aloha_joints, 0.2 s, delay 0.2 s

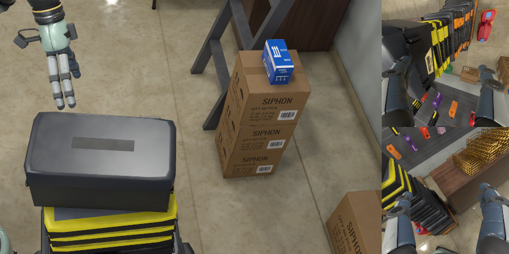R joints 13 111 30 36 -63 67, 651 -183 1253, 79 35 -51, 25 -94 -24, 126, tips 0 -75 146, 12 74 147, -12 74 147. L joints 24 127 136 20 -105 -66, 563 308 1336, 44 -17 -88, -53 74 -41, 126, tips 0 75 145, 12 -74 147, -12 -74 147. Torso joints 705. Camera 1125 -200 2200, -28 54 -79, 81 58 11
[0.414, 2.221, 0.136, 0.348, -1.840, -1.145, 1.00, 0.000, 0.075, 0.145, 0.012, -0.074, 0.147, -0.012, -0.074, 0.147, 0.235, 1.938, 0.030, 0.625, -1.092, 1.171, 1.00, 0.000, -0.075, 0.146, 0.012, 0.074, 0.147, -0.012, 0.074, 0.147, 0.705]

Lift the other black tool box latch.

[0.391, 2.195, 0.128, 0.334, -1.808, -1.130, 1.00, 0.000, 0.075, 0.145, 0.012, -0.074, 0.147, -0.012, -0.074, 0.147, 0.235, 1.938, 0.030, 0.626, -1.092, 1.171, 1.00, 0.000, -0.075, 0.146, 0.012, 0.074, 0.147, -0.012, 0.074, 0.147, 0.705]
